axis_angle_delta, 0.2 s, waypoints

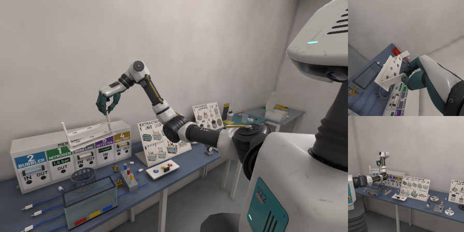R 529 -466 455, 27 1 -96, 68 71 20, 0, tips 15 41 123, 24 54 126, 6 55 125, -10 43 56, -22 42 51. Base. Camera 247 202 685, -2 -95 -33, -100 0 7

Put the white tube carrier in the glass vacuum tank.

position: 0.1 0.6 -1.9; rotation: 0.41 0.30 -0.86 0.9; thumb: 1.0 4.6 -3.3; index: -0.9 -3.2 -2.0; middle: -0.3 -3.2 -2.7; ring: 0.0 0.0 0.0; little: 0.1 0.0 0.0
